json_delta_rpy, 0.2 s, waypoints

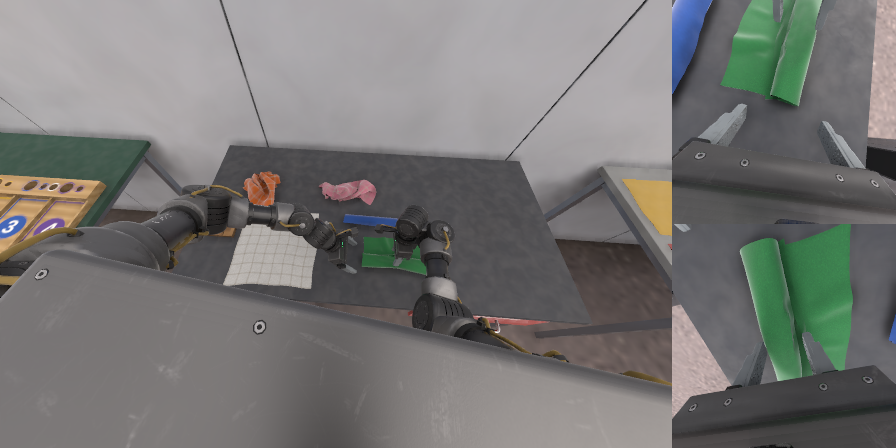R 463 -136 855, -12 -1 -99, 99 11 -12, 51. L 431 17 843, 8 -57 -82, -99 -15 0, 100. Base. Head 12 60. Camera 115 14 1623, 49 10 -87, 21 -98 0

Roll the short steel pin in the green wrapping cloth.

{"right": {"position": {"x": -10.6, "y": -2.6, "z": -0.1}, "rotation": {"roll": 0.8, "pitch": -8.5, "yaw": -0.2}, "grip": 0.48}, "left": {"position": {"x": 0.1, "y": -0.2, "z": 0.0}}, "base": {"forward": -0.1, "left": 0.0, "turn_left": 0.0}}
